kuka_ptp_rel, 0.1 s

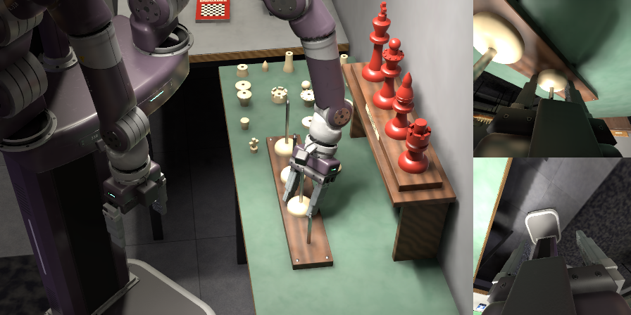R joints -8 14 24 129 0 12 8, 315 -152 202, 0 0 -100, 0 -100 0, 94. L joints 17 52 36 77 47 33 24, 424 208 37, -3 -42 -91, 100 -8 1, 56. Torso joints 804. Base. Camera 1049 -726 1163, -49 57 -66, 77 64 -2

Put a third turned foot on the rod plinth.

L: PTP_REL {A1 0.01, A2 0.12, A3 -0.01, A4 -0.10, A5 0.02, A6 0.02, A7 -0.02}
L: GRIP(73.2)
